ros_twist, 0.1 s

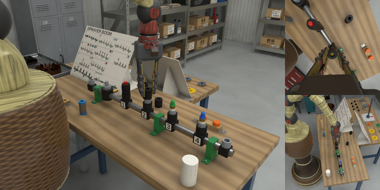R 498 -75 158, -1 0 -100, 95 -32 -1, 32. Base. Camera -4 -799 558, 50 75 -43, 83 -55 0

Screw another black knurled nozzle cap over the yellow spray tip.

twist: {linear: {x: 0.001, y: -0.001, z: -0.010}, angular: {x: 0.02, y: 0.01, z: -0.41}}
gripper: {position: 0.000}
cmd_vel: {linear: {x: 0.000, y: 0.000}, angular: {z: 0.00}}
